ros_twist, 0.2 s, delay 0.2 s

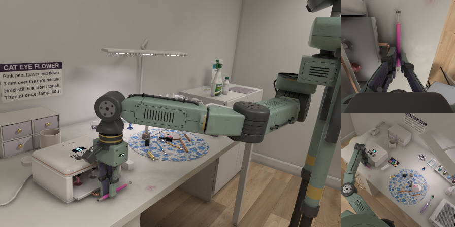R 642 510 24, -1 -1 -100, -98 17 1, 8. Base. Camera 233 1060 458, 39 -88 -28, -90 -43 9

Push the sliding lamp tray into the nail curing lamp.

twist: {linear: {x: 0.010, y: -0.001, z: 0.000}, angular: {x: 0.00, y: 0.00, z: 0.00}}
gripper: {position: 0.006}
cmd_vel: {linear: {x: 0.000, y: 0.000}, angular: {z: 0.00}}
